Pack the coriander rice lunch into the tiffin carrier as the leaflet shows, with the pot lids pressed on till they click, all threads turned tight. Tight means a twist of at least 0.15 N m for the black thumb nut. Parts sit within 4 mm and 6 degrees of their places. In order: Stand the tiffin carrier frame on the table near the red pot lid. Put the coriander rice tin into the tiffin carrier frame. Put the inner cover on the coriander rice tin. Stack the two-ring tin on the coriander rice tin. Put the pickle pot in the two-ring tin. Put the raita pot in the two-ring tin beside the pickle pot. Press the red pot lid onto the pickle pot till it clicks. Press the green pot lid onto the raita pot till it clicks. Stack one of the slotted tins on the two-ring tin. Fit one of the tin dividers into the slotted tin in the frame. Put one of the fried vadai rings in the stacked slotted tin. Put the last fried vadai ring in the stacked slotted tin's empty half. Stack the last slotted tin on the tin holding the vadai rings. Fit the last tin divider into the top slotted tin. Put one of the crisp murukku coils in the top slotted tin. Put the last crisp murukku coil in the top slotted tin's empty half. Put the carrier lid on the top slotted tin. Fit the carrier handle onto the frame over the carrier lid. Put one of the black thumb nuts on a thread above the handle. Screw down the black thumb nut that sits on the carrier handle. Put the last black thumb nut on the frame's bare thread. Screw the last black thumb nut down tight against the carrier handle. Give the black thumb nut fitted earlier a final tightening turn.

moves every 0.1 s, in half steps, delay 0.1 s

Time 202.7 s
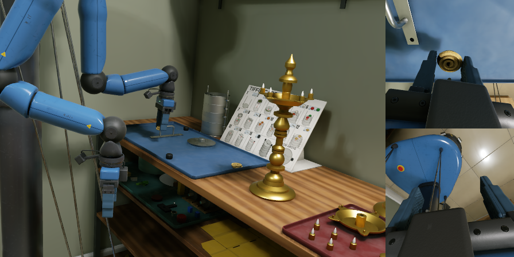C514 R450630500500600500511500401094e377541492 L477601646493600497542500409042e416553607

L563444569504494492500
L566444566506494491500
L566444566508494490500
L565444567508492490500
L566444569506492491500
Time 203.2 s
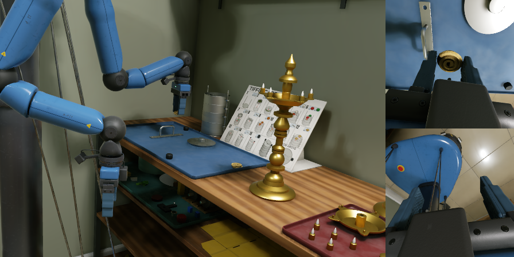C514 R450630500500600500511500401094e377541492 L494586665500600502547501412042e433549620

L566444569506494494500
L566446569504494495500
L565446567501492497500
L563448566498492501500
L561456565493492507500
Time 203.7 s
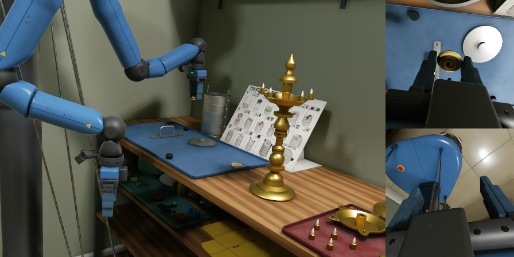C514 R450630500500600500511500401094e377541492 L512571684504600504553501416042e452537637

L558466562489492512500
L548482550490494514500
L535498534491496511500
L526506524492498510500
L521508520494498506500
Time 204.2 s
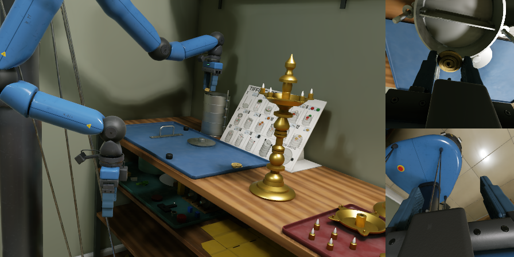C514 R450630500500600500511500401094e377541492 L525566697493600495558500419042e469515651

L512504511
hold
hold
hold
hold
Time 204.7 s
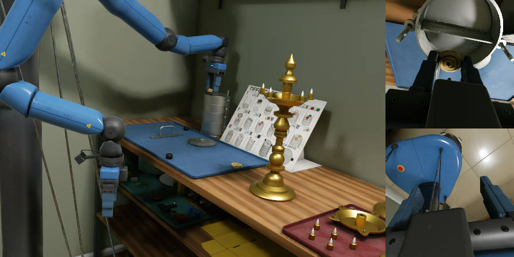C514 R450630500500600500511500401094e377541492 L528567699491599493559500419042e471511653

L501500497
hold
hold
L500500500
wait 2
L502506496
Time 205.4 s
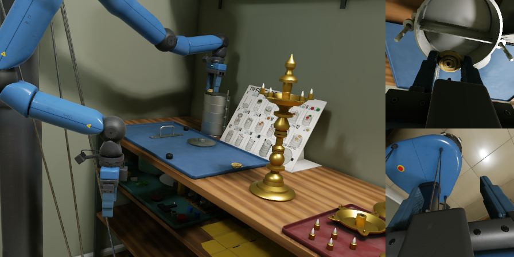C514 R450630500500600500511500401094e377541492 L528567699491599493559500419042e471511653

L504516492
L503532493
L501542497
L500540500
L500534500
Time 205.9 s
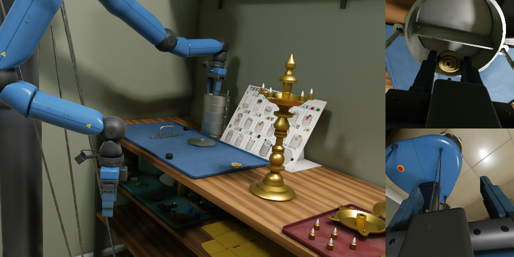C514 R450630500500600500511500401094e377541492 L528575698491599493559500419042e471511652

L500526500
L500518500
L500508500501500502500
hold
hold
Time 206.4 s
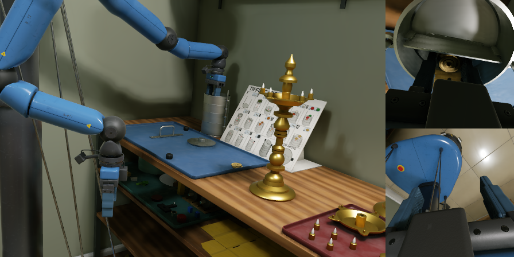C514 R450630500500600500511500401094e377541492 L528580698490599493559500419042e472509653

hold
L500500500500500500505
hold
hold
hold
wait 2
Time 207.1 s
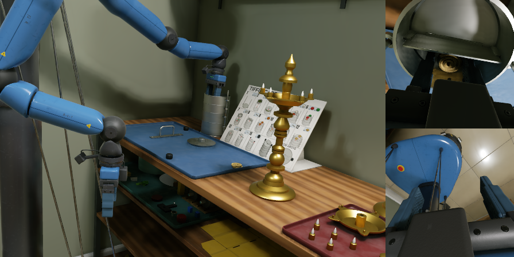C514 R450630500500600500511500401094e377541492 L528580698490599493559500419047e472509653

L498490501
L498474501
L500456500
L499442498
L501448494499502498513
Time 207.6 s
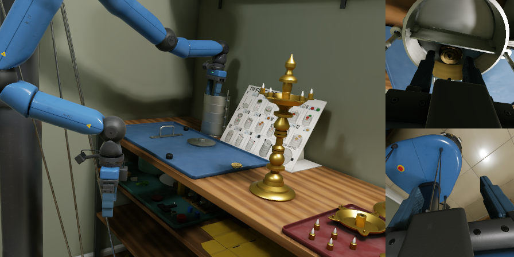C514 R450630500500600500511500401094e377541492 L528571698490599494559500419047e471511652

L504466488499506498500
L507480474498512497500
L510486457497518495500
L515490439497524492500
L519494427496530491500
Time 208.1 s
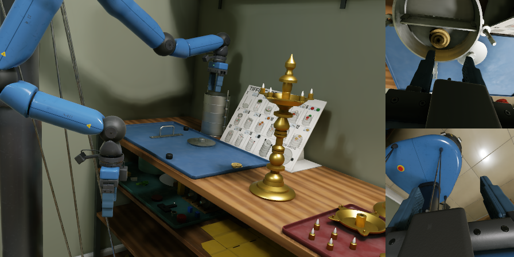C514 R450630500500600500511500401094e377541492 L531565689494600493547496412051e470517647

L519500420495534489500
L518508416495534489500
L516516412496534491500
L513522412494534492500
L513528412494534492500
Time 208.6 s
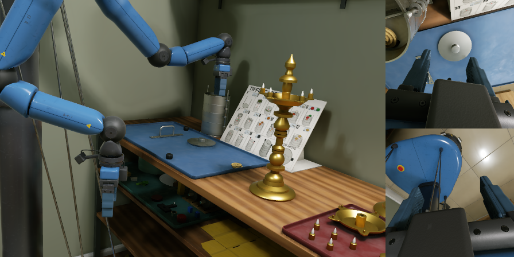C514 R450630500500600500511500401094e377541492 L535568665501599490515490402060e466528634

L513532412494534492500
L513536412496534491500
L515536411495534489500
L515538411497534488500
L515540411498536489500
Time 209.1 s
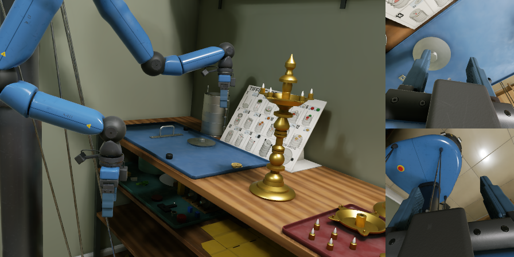C514 R450630500500600500511500401094e377541492 L539578641506599485482486403060e462535623

L514540413498534489500
L516538412497534488500
L515540411498534487500
L516540412499534488500
L514540413499534488500
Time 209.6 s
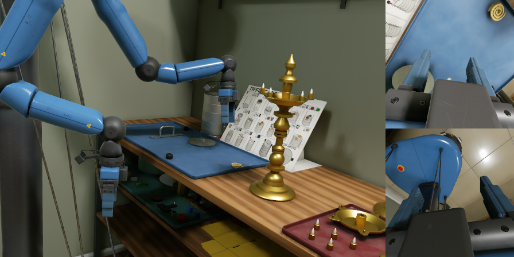C514 R450630500500600500511500401094e377541492 L543589616510598481449489414060e459539613

L516540412500532486500
L514540413500532486500
L515536418501532487500
L513532429501526490500
L509524446499520491500
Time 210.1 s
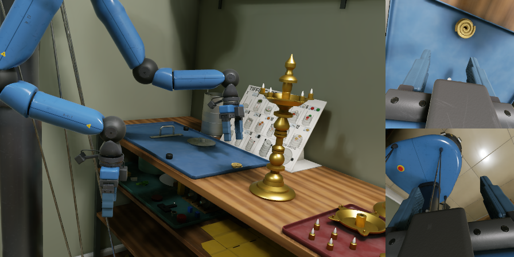C514 R450630500500600500511500401094e377541492 L548600594515596478426496433060e459540605

L506518462500516493500
L504514471501512494500
L504508478499508496500
L502504489
hold
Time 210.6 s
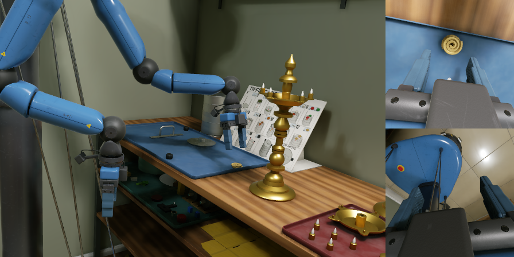C514 R450630500500600500511500401094e377541492 L549603586517595476419500441060e459540603

hold
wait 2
L501518494
L504540488
L506550484502500499500
L508550483
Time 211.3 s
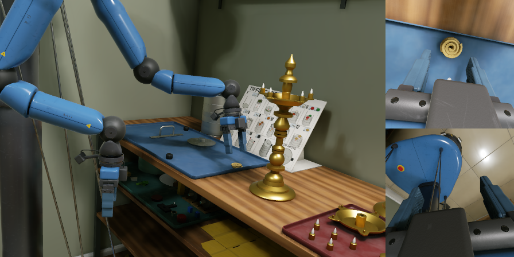C514 R450630500500600500511500401094e377541492 L549609585517595476419500441060e461538602

L506546484
L505534489
L502518496
hold
L500500500
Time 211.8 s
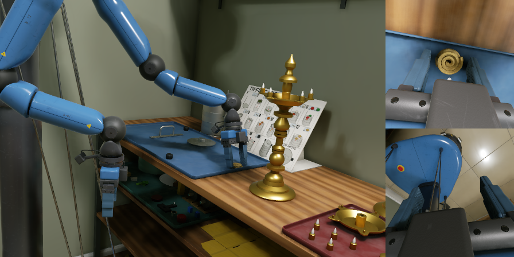C514 R450630500500600500511500401094e377541492 L551618582518596477419501441060e465536601

L498500501500500500497
L500500500500500500496
hold
hold
L500498500500500500497
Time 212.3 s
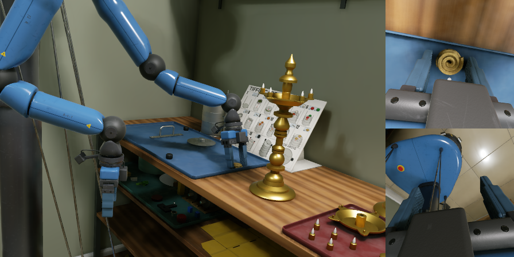C514 R450630500500600500511500401094e377541492 L551618582518596477419501441056e465536601

hold
L498500501500500500497
hold
L500500500500500500497
hold
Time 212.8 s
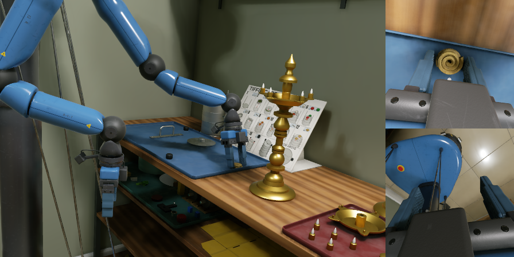C514 R450630500500600500511500401094e377541492 L551618582518596476419501441047e465536601

L500500500500500500497
hold
L500500500500500500497
hold
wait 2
L500476500
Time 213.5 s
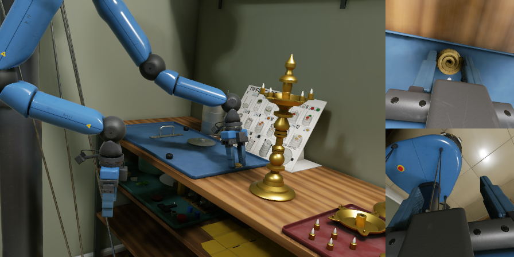C514 R450630500500600500511500401094e377541492 L551618582518596476419501441042e465535601

L500456500
L498456504500498500500
L496462508
L493464519501494502500
L490462536502488503500
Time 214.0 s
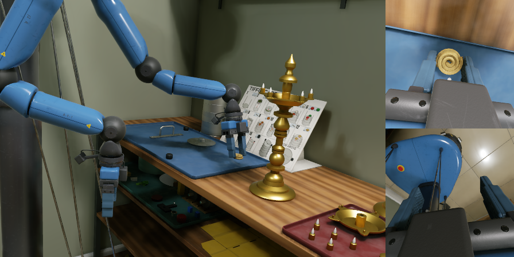C514 R450630500500600500511500401094e377541492 L550607584518596477421501439042e460539602

L482458560501480504500
L478454578501474504500
L474456590503470505500
L474460594503468505500
L473462595503468505500
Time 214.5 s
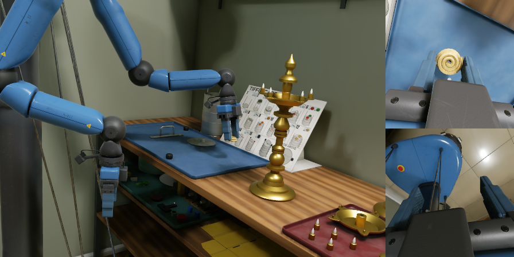C514 R450630500500600500511500401094e377541492 L544595605519597484438499421042e453543608

L474464597503466505500
L475464596502466503500
L475462596502466503500
L474462597502466503500
L476460598501466502500
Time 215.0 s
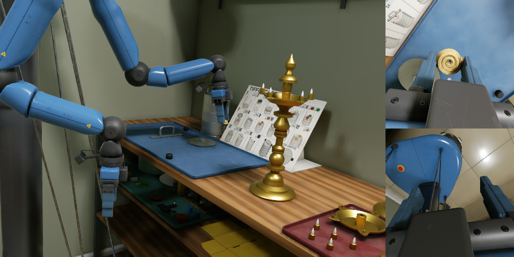C514 R450630500500600500511500401094e377541492 L537585632520598492467499406042e449544615

L478458597503466501500
L480458595503464501500
L484456595503464501500
L486456594503464498500
L490458593503464498500
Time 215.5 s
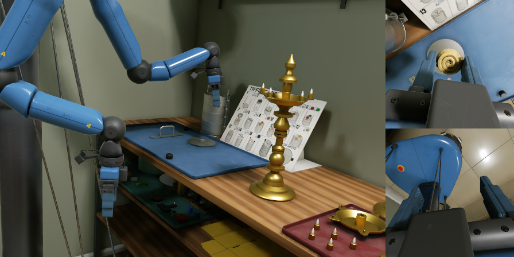C514 R450630500500600500511500401094e377541492 L532574655522598500497501400042e450542622

L492460592502464499500
L498464593502464496500
L505472593502464496500
L512482593502464496500
L517492594502464496500
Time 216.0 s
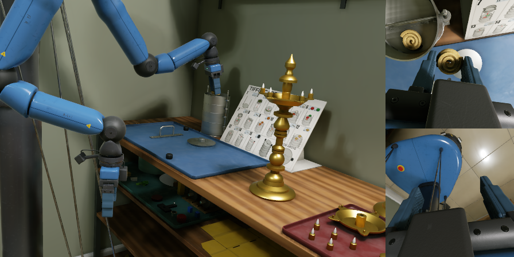C514 R450630500500600500511500401094e377541492 L532565684523597510534502406042e456535635

L526500593501466494500
L532504587501470494500
L528504568502478496500
L526504545502486496500
L522504533501492497500
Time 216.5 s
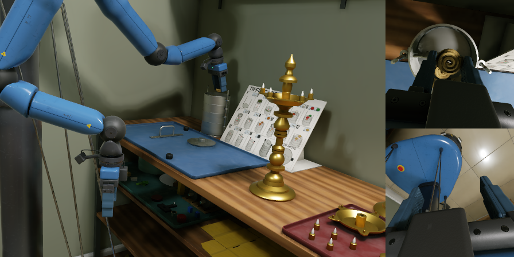C514 R450630500500600500511500401094e377541492 L540566704523596516556501417042e464524646

L519502525502494499500
L512500514
hold
L500500500
hold
L500502500
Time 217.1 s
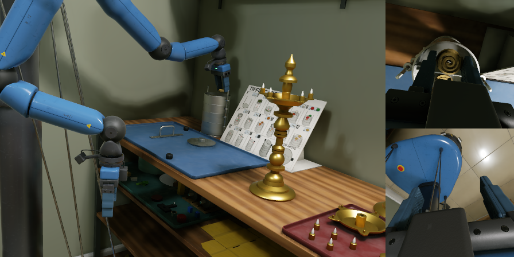C514 R450630500500600500511500401094e377541492 L542566708523596518558501419042e466520648

L499512498499500498500
L501524497
L499536498499500498500
L500542500
L500538500
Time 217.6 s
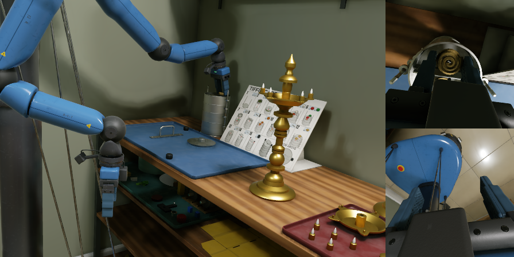C514 R450630500500600500511500401094e377541492 L542573708524596517558500419042e465521648

L500528500
L500518500
L500514500
hold
hold
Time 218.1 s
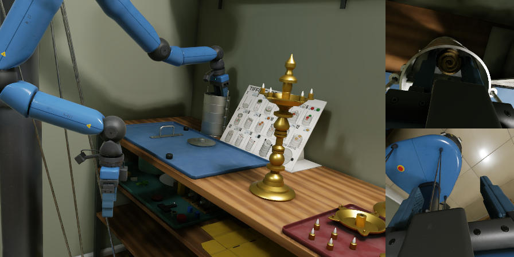C514 R450630500500600500511500401094e377541492 L542579708524595517558499419042e465521648

L500500500
hold
L500500500500500500505
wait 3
L500496500
L500482500
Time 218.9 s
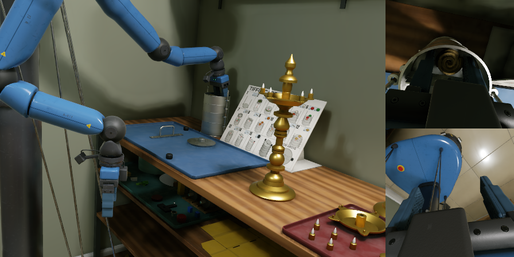C514 R450630500500600500511500401094e377541492 L542579708524595517558500419047e465521648

L499464498
L499448498
L499440498
L494454492
L487476480498500504500
